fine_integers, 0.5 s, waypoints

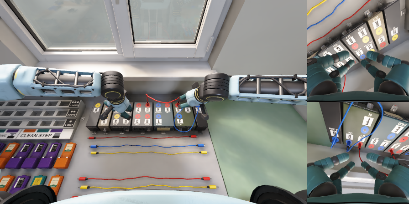R 464 -166 190, 45 7 -89, -23 97 -4, 32, tips 19 -24 109, 19 24 109, -19 16 131, -19 -15 131. L 429 152 166, 21 13 -97, 49 84 22, 32, tips 19 24 109, 19 -24 109, -19 -16 131, -19 16 131. Base. Head 0 53. Camera 127 -1 635, 60 0 -80, 0 -100 0
46409,-16578,18978,-3236,26532,158,3193,1857,-2406,10910,1857,2407,10914,-1857,1581,13105,-1857,-1542,13131,42894,15202,16575,7934,28498,2793,3175,1857,2390,10918,1857,-2405,10899,-1857,-1582,13109,-1857,1562,13101,0,0,0,5,9249

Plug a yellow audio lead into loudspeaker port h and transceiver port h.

38341,-19826,17892,-10516,28949,-4531,3096,1857,-2464,10890,1857,2383,10927,-1857,1601,13133,-1857,-1568,13133,36837,20060,14289,14543,29296,7056,3202,1857,2404,10925,1857,-2428,10910,-1857,-1579,13130,-1857,1586,13123,42,-18,3,9,9249
